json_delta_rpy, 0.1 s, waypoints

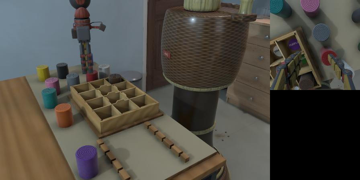R 562 -80 892, 0 0 -100, -21 -98 0, 74. Base. Camera 757 877 1257, -36 -81 -45, -91 41 0

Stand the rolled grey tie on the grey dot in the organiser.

{"arm": {"position": {"x": 53.8, "y": -33.4, "z": -3.6}, "rotation": {"roll": -0.3, "pitch": -0.6, "yaw": -1.2}}}
